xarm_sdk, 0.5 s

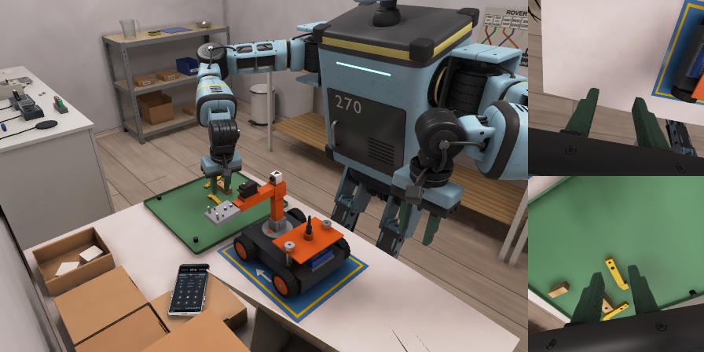R 435 -246 902, -2 -22 -98, 97 -23 3, 30. L 362 336 1048, 0 0 -100, -2 -100 0, 42. Base. Camera 945 579 1517, -55 -66 -51, -76 65 -2
right.set_servo_cartesian([435.0, -245.8, 902.1, 178.1, 12.4, 76.5])
right.set_gripper_position(234)
left.set_servo_cartesian([362.0, 335.5, 1048.5, -179.8, 0.0, -1.1])
left.set_gripper_position(326)
base.move(0.0, 0.0, 0.0)

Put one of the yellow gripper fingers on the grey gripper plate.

right.set_servo_cartesian([415.0, -282.0, 851.4, 180.1, 14.1, 85.3])
left.set_servo_cartesian([362.0, 335.5, 1048.4, -179.7, 0.1, -1.1])
base.move(-0.1, 0.1, 0.0)
